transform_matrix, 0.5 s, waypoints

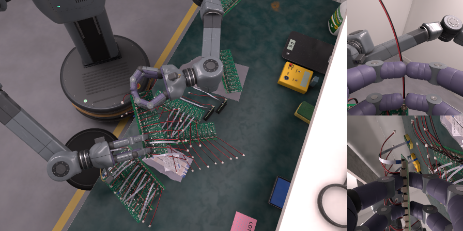R 775 113 157, 0 99 -14, -36 -13 -92, 0, tips 22 -6 175, 22 9 175, -22 10 174, -22 -6 174. L 631 114 252, -6 -100 -7, -96 3 29, 0, tips 22 9 156, 22 -8 156, -22 -11 156, -22 9 157. Camera 1043 115 1006, -36 13 -92, 32 95 1
right matrix: 0.932 -0.362 0.000 0.775 -0.052 -0.132 0.990 0.113 -0.358 -0.923 -0.141 0.157; gripper: 0.000; thumb: 0.022 -0.006 0.175; index: 0.022 0.009 0.175; middle: -0.022 0.010 0.174; ring: -0.022 -0.006 0.174
left matrix: 0.282 -0.958 -0.056 0.631 -0.087 0.033 -0.996 0.114 0.956 0.285 -0.074 0.252; gripper: 0.000; thumb: 0.022 0.009 0.156; index: 0.022 -0.008 0.156; middle: -0.022 -0.011 0.156; ring: -0.022 0.009 0.157

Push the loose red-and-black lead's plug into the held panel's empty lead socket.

right matrix: 0.930 -0.368 0.001 0.775 -0.053 -0.130 0.990 0.114 -0.364 -0.921 -0.141 0.158; thumb: 0.022 0.032 0.146; index: 0.022 -0.046 0.127; middle: -0.022 -0.042 0.133; ring: -0.022 0.044 0.133
left matrix: 0.275 -0.960 -0.047 0.628 -0.087 0.024 -0.996 0.112 0.958 0.278 -0.077 0.246; thumb: 0.022 0.008 0.155; index: 0.022 -0.006 0.155; middle: -0.022 -0.007 0.154; ring: -0.022 0.005 0.155
